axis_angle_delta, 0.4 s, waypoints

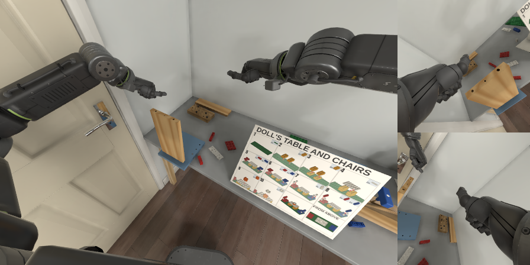R 547 -78 1209, 31 19 -93, 76 55 36, 0, tips 61 72 58, 18 35 53, 4 34 54, -8 32 50, -17 32 45. L 546 240 1120, 0 0 -100, -90 44 0, 0, tips 62 -73 58, 17 -36 53, 4 -34 54, -8 -31 49, -18 -32 46. Base. Camera 133 10 1436, 68 8 -73, 12 -99 0

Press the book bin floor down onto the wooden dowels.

right position: -1.4 8.8 -5.6; rotation: -0.52 0.67 0.53 9.5; thumb: 0.0 0.0 0.0; index: 0.0 0.0 0.0; middle: 0.0 0.0 0.0; ring: 0.0 0.0 0.0; little: 0.0 0.0 0.0
left position: 0.1 0.3 -2.0; rotation: -0.99 -0.08 0.06 0.1; thumb: -0.1 0.0 0.0; index: 0.0 0.0 0.0; middle: 0.0 0.0 0.0; ring: 0.0 0.1 0.1; little: 0.0 0.0 0.0
base: 0.0 0.0 0.0
